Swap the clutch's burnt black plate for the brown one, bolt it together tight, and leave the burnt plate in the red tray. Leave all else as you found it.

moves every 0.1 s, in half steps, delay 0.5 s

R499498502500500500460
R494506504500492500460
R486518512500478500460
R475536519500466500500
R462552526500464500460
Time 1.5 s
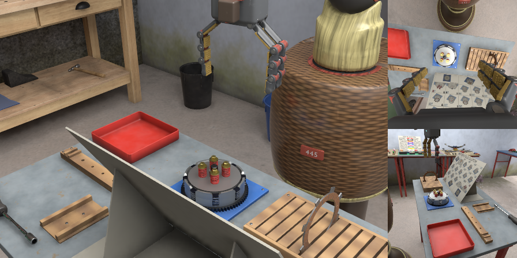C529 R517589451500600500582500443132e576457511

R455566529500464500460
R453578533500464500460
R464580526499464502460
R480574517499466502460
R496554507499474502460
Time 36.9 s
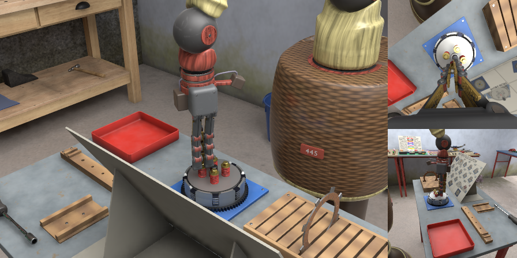C529 R498633453500600500538500407006e545478490

hold
hold
R501496503500500500510
hold
hold
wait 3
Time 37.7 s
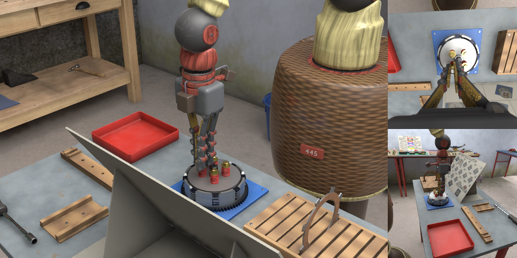C529 R498633453500600500570500429006e545477491

R502494501
R501486503
R504482506500506500500
R515488513500516500500
R522494522500524500500
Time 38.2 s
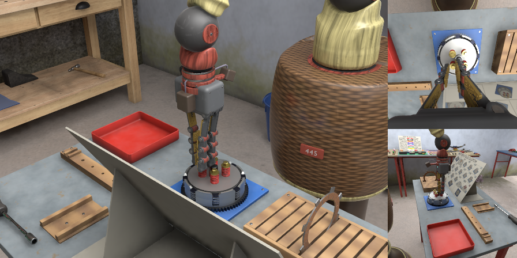C529 R498633453500600499570500429016e545477491

R529498528500526500500
R527498526500528500500
R519496519500528500500
R510502509500520500500
R505510504500510500500
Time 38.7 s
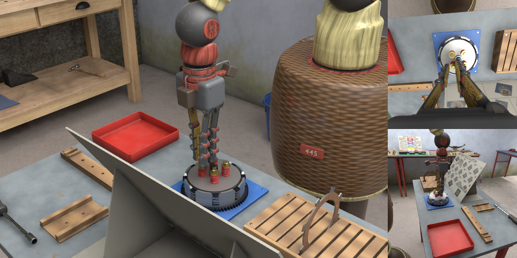C529 R499631455500600500567500426016e547476492

R502514501
hold
R501500503
hold
hold
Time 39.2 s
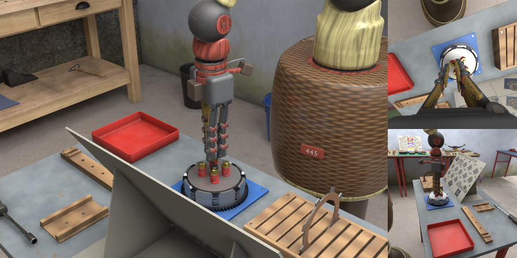C529 R505631460500600499548500412016e550474495

R501498503500500500484
hold
hold
hold
hold
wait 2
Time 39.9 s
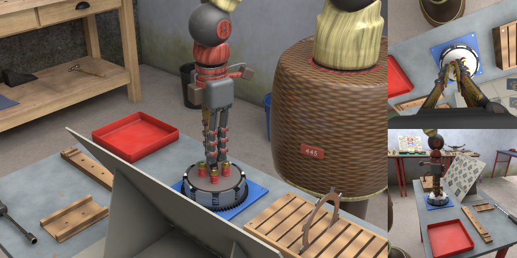C529 R505633460500600499547499412016e549475494

hold
R501500503
R501504503
R501504503500476500500
R499504502500434500500
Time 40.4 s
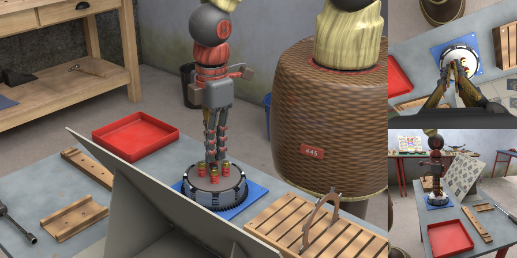C529 R505633460500600499547500412007e549475494

R500502500500400500500
R500500500500388500500
R500498500500388500500
R501498503500388500500
R501498503500388500500
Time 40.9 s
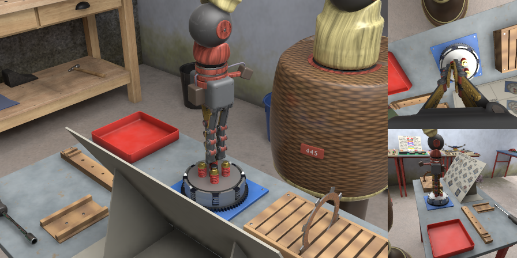C529 R505633460500600499557500418006e549475494

R502498501500388500500
R502498501500388500500
R502498501500388500500
R502498501500390500500
R502498501500390500500
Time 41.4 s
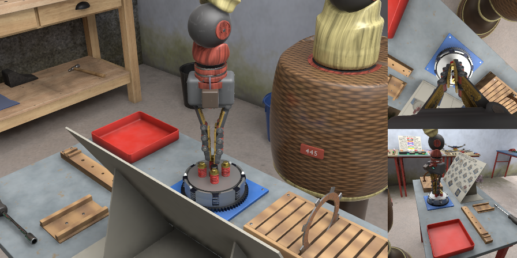C529 R505633459500600500600500502006e549475494

R501498503500412500500
R501498503500454500500
hold
hold
R501498503500500500510
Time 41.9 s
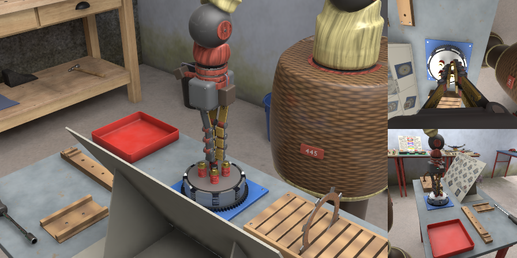C529 R505633459500600500553500585006e549475494

hold
hold
hold
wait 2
R500498500
R500490500
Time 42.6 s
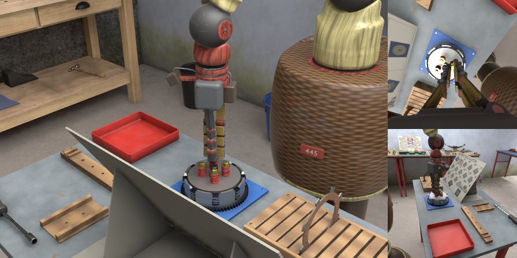C529 R505633459500600500525500597006e549475494

R500482500500508500500
R501482490500548500500
R501490479500592500500
R501496465500616500500
R499498458500620500500
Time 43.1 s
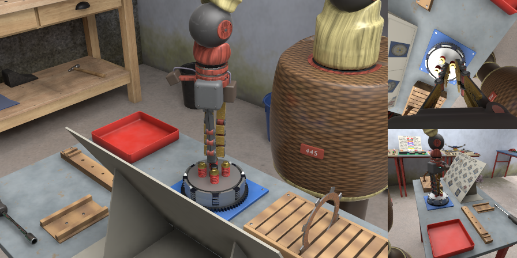C529 R505633459500600500525500597016e549475494

R500498460500620500500
R502498469499620502500
R502496480499622502500
R503496490500622500500
R501496496500620500500
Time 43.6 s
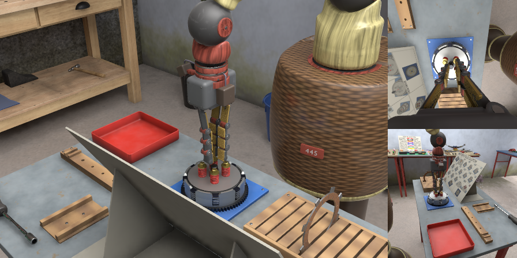C529 R505631454500600500579500562016e550475493

R500498500500620500500
R501498503500620500500
R501498503500620500500
R501496503499620502500
R501498503499612502500
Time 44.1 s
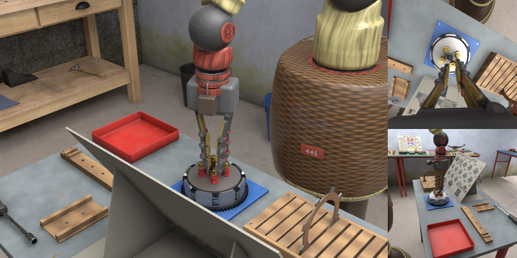C529 R505631447500600500591500459016e550476489

R501506503500572500500
R501514503500530500500
R502512501
hold
R501498503
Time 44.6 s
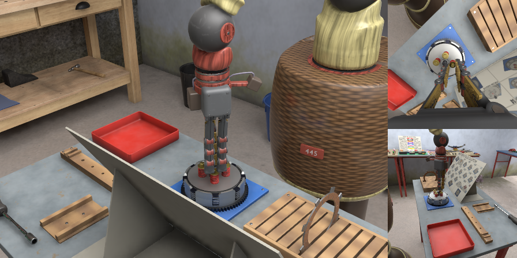C529 R505631447500600500508500400016e550476489

hold
hold
R501498503500498500484
hold
hold
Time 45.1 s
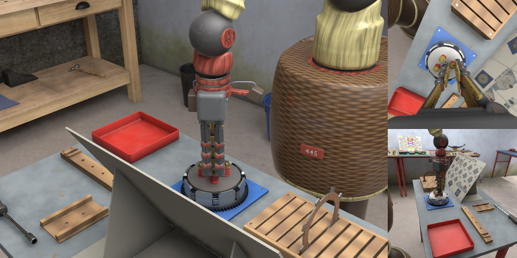C529 R505633447500600500485500401016e549477488

hold
hold
R501498503
hold
hold
R501500503
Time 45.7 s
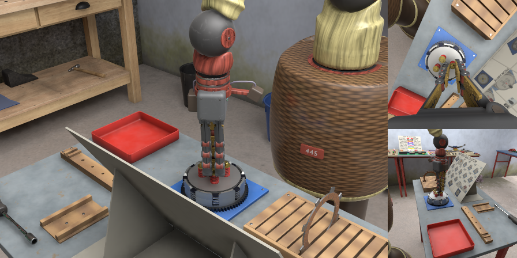C529 R505633447500600500486500401011e549477488

R501510504503500499500
R501520504504490499500
R500522506504450499500
R500522506503410499500
R500520506501388496500
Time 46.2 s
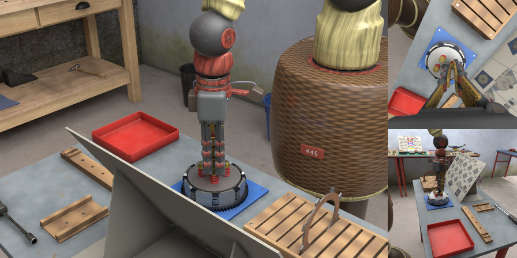C529 R505633447500600500486500401007e549477488

R500520506501384496500
R500520506501384496500
R500518506501384498500
R500508506498384499500
R501498504496384499500
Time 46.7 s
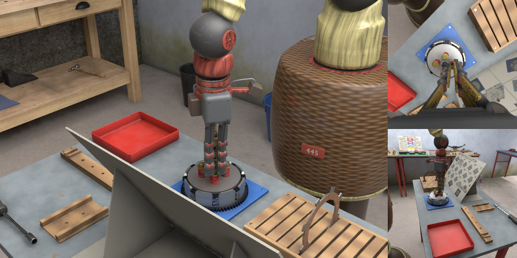C529 R505633447499600502527502404007e548478486

R501496504496386499500
R501496503498386499500
R501496503500386500500
R501496503500386500500
R501496503500386500500
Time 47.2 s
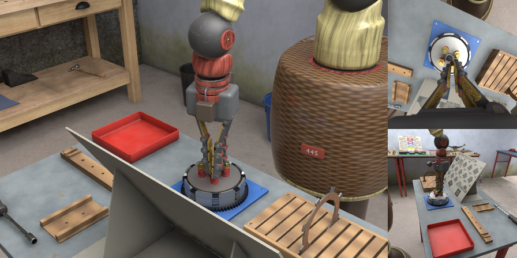C529 R505633447500600501596500472007e548478486

R501496503500386500500
R501496503500386500500
R501496503500388500500
R503496503500388500500
R501496503500398500500
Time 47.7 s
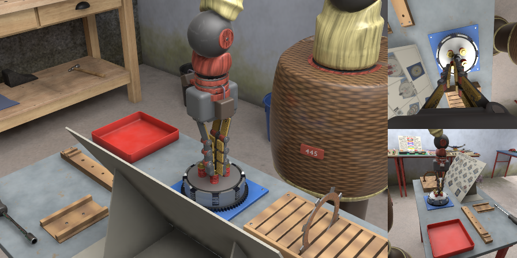C529 R505633447500600500574500567007e548477487

R501496503500436500500
hold
R501496503500496500500
hold
hold
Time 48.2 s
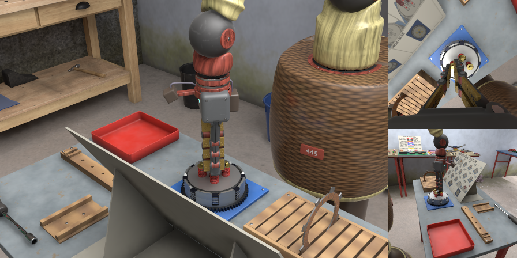C529 R505633447500600500482500598007e549477487

R501496503500500500510
hold
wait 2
R499498502
hold
R500496500
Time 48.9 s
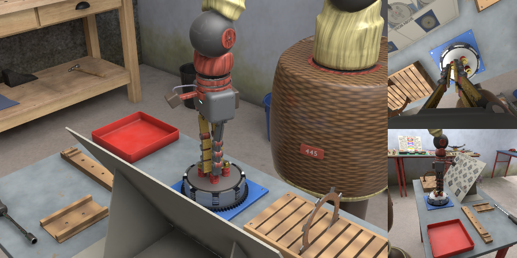C529 R505633447500600500464500593007e549477488

R501488503
R503482503500512500500
R508484509500552500500
R512492514500592500500
R518498521500612500500
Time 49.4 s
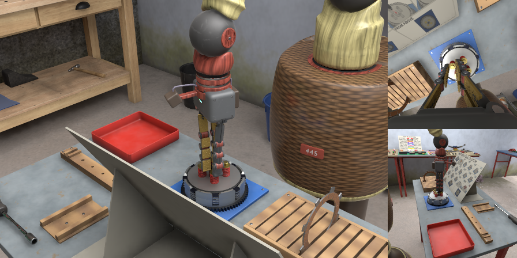C529 R505633447500600500464500593017e549477488

R522498524500616500500
R522496524500616500500
R517496520500616500500
R511498512500616500500
R506498506502616501500
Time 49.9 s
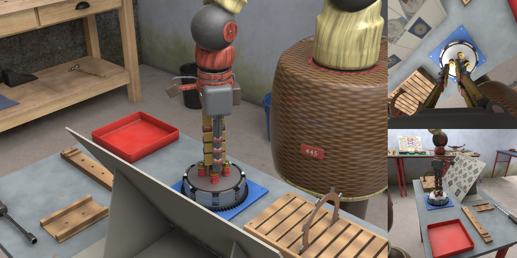C529 R506631448500600500497500600017e551475489

R504498506503616499500
R503498505500616500500
R501498503500616500500
R501496503500616500500
R501496503500616500500
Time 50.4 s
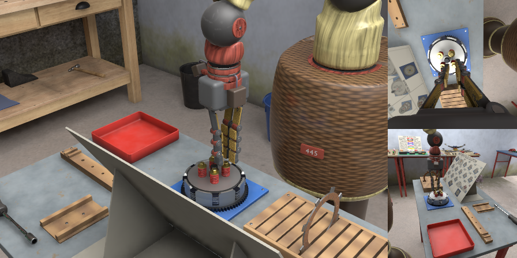C529 R510631453500600499585501553017e553474492

R501500503500606500500
R501508503500566500500
R501514503
R501510503
R502502501500500500500
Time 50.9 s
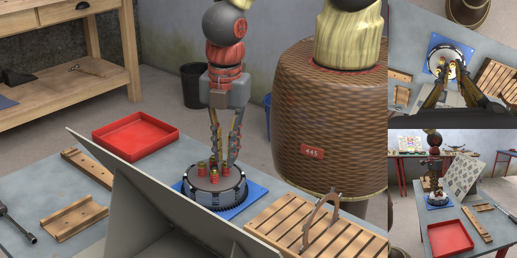C529 R511631453500600500589500453017e553474492

hold
hold
R499500502500500500484
hold
hold
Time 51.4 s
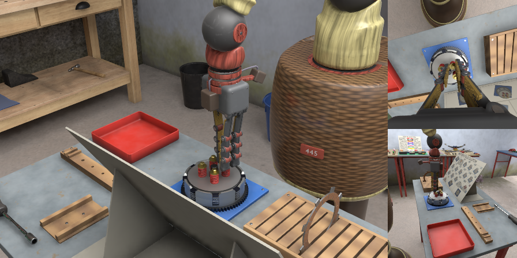C529 R511633453500600500555500417017e552475491

hold
hold
R501498503
hold
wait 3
R501500503
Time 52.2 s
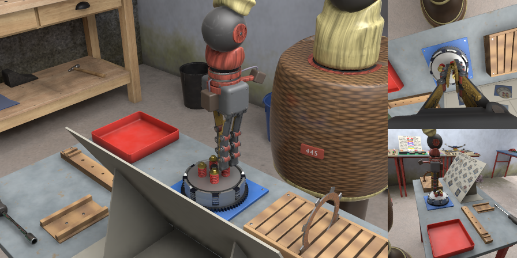C529 R511633453500600500555500416008e552475491

R499510502499500504500
R499520502500488506500
R497522501501450504500
R495522503502410501500
R495520503503390499500
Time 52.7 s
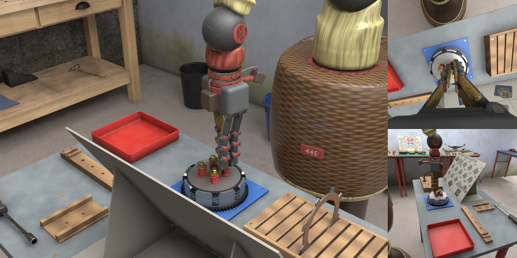C529 R511633453500600500555500416006e552475491

R497522503504386501500
R497522501504384501500
R497520501502384501500
R497520501502384501500
R497522503502386501500
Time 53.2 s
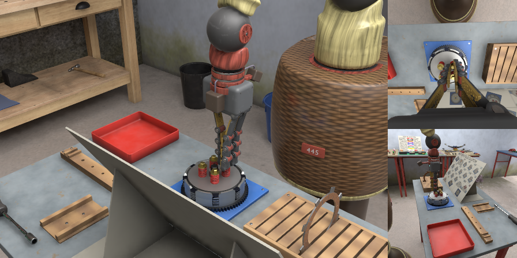C529 R511633453498600499578501438006e552475490

R499522504502386501500
R499520504502386501500
R499520504504384501500
R499518504502384501500
R499512504501384498500
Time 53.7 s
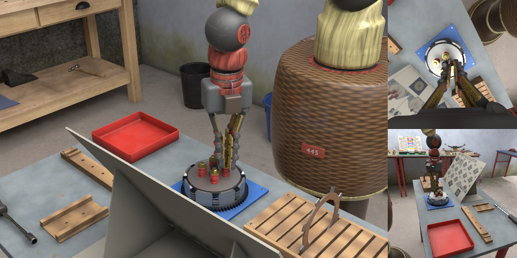C529 R511633453498600500594502533006e552475490

R499504504501396498500
R501504504501436498500
R501504504500474500500
hold
hold
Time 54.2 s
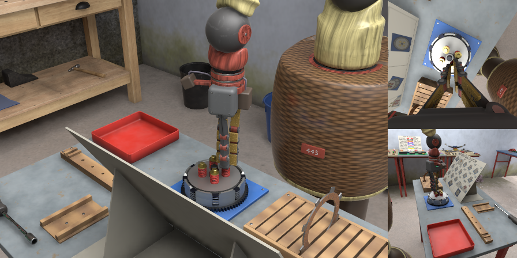C529 R511633453498600500523500597006e552475490

R501500503500500500510
R501498503501500498500
R501496503
hold
R501488503
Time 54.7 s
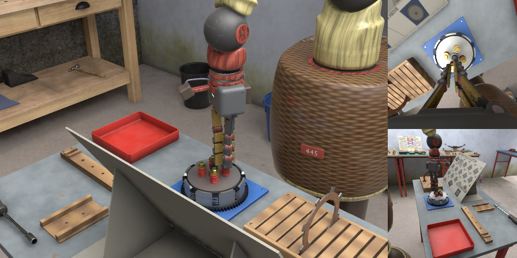C529 R511633453499600500474500597006e552475490

R499480504500508500500
R487482502500548500500
R476492503500590500500
R462498500500614500500
R455498502500618500500
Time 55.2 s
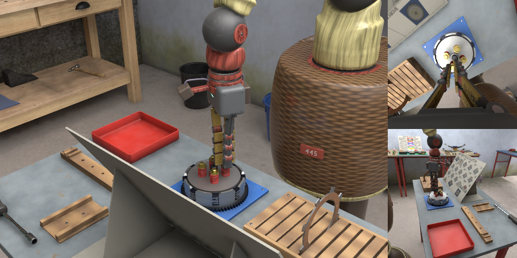C529 R511633453500600500474500597009e552474490

R457498503502620501500
R467498504502620501500
R478496503501618503500
R489496503501618503500
R497498503499620502500
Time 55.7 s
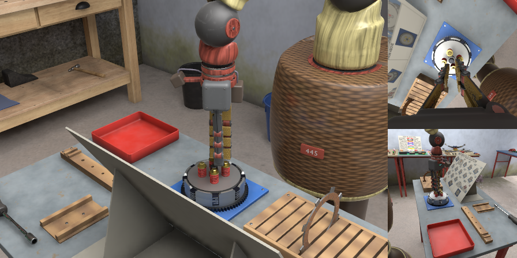C529 R507631453500600500527500596016e550474491

R499498502500620500500
R502496501500620500500
R502496501502620501500
R501498503502618501500
R501498503500618500500
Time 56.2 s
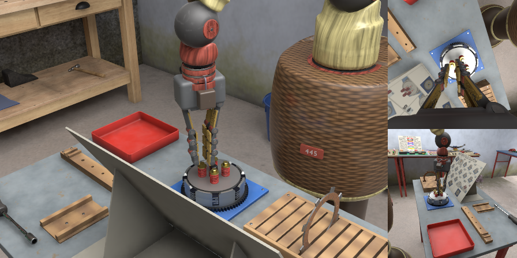C529 R499631453500600500597500523016e546476491

R501498503499620502500
R504496501499620502500
R504496501500620500500
R502496501500620500500
R500498500500620500500
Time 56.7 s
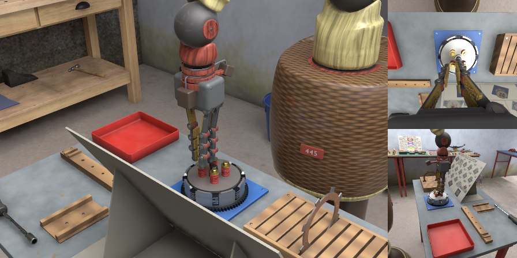C529 R498631453500600500566500425016e546476491

R502498501500618500500
R502498501500618500500
R502498501500612500500
R502506501500572500500
R501514503500528500500
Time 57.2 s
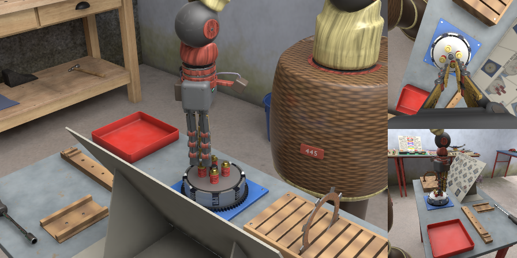C529 R499631453500600500466500406016e546476492

hold
R501502503
hold
hold
R502498501502500501484
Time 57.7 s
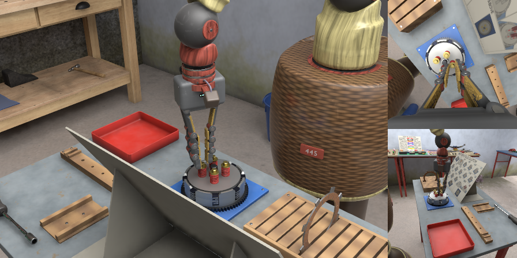C529 R499631453500600500404500472016e546476491

hold
R502498501500500500500
hold
hold
R501498503
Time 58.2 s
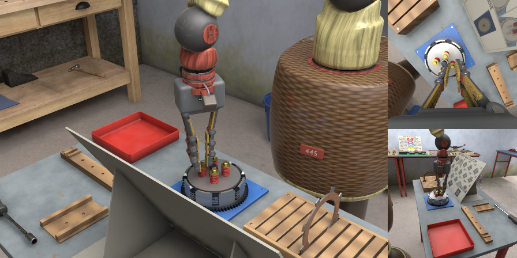C529 R499633453500600500403500474016e545477491

hold
hold
R501504503
R504516501499500496500
R503522503499474496500
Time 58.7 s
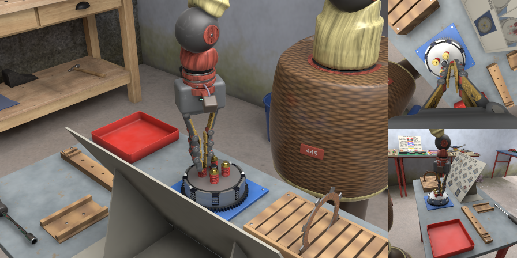C529 R499633453500600500403500474008e545477490

R503522503499426496500
R505520504498390499500
R505520504498376499500
R505520504496376499500
R503520503497376497500
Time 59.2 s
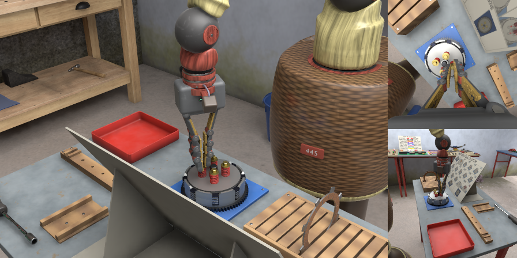C529 R499633453501600500403501475006e545478490

R503516503498374499500
R503508503497374501500
R503502503499374504500
R501498503499376504500
R501496503499376502500
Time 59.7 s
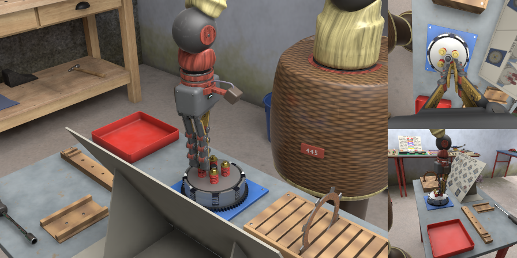C529 R498633453502600500457501410006e544478490

R501496503500376500500
R501496503500402500500
R501496503500450500500
hold
R501496503500498500500
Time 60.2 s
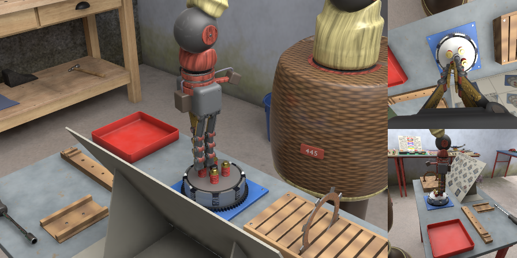C529 R498633453500600500561500421006e545478491

hold
hold
R501496503500500500510
hold
hold
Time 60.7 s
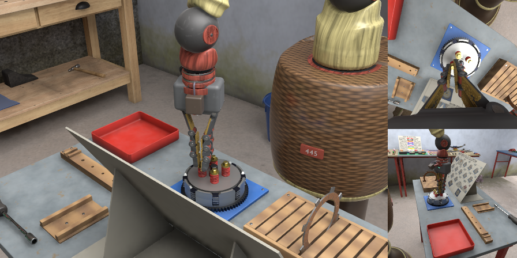C529 R498633453500600500597500475006e545477491

hold
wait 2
R502494501
R502486501
R508482501500524500500
R518488502500566500500
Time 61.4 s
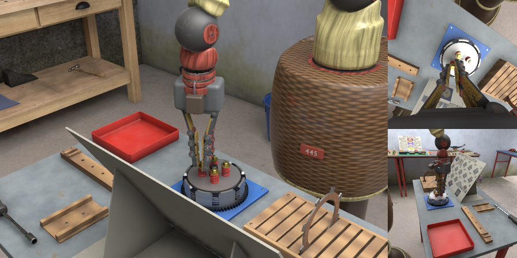C529 R498633453500600500597500476013e546477491

R533494502500598500500
R544498502500608500500
R546498500500610500500
R540496500500610500500
R531496502500610500500
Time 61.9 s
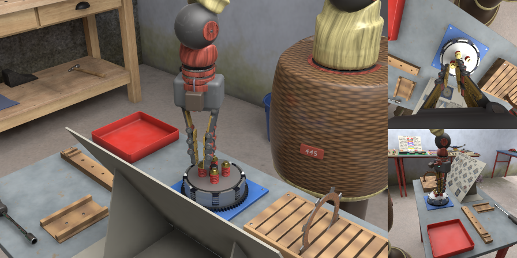C529 R498631453500600500597500475016e547476492

R518496502500610500500
R512498502501610498500
R506498502501610498500
R501498503500610500500
R501498503500610500500
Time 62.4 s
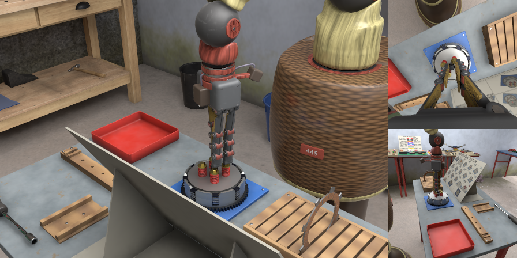C529 R509631453499600500533500406016e552474492

R501498503500610500500
R502498501500610500500
R502498501499610502500
R502496501499610502500
R501502503500586500500
